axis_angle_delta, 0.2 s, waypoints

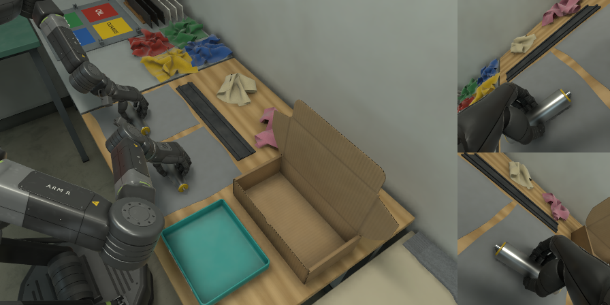R 420 -144 24, 0 0 -100, 100 -1 0, 32, tips 15 22 125, 21 69 125, 4 69 125, -12 69 121, -28 65 110. L 420 123 23, 0 -1 -100, -100 0 0, 32, tips 16 -22 125, 20 -69 126, 4 -69 125, -12 -69 121, -28 -66 109. Base. Camera 211 -774 841, 36 55 -76, 84 -55 0

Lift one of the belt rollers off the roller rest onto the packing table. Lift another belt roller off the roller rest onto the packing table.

right position: 0.0 0.0 0.0; rotation: 0.58 0.81 -0.07 0.4; gripper: 3.8; thumb: 0.0 -0.3 0.0; index: 0.0 0.4 0.0; middle: 0.0 0.4 0.0; ring: 0.0 0.4 0.0; little: 0.0 0.3 0.0
left position: -0.1 0.0 0.0; rotation: 0.88 -0.41 0.23 0.3; gripper: 3.7; thumb: 0.0 0.1 0.0; index: 0.0 -0.4 0.0; middle: 0.1 -0.4 0.0; ring: 0.0 -0.3 0.0; little: 0.0 -0.4 0.0
base: 0.0 0.0 0.0
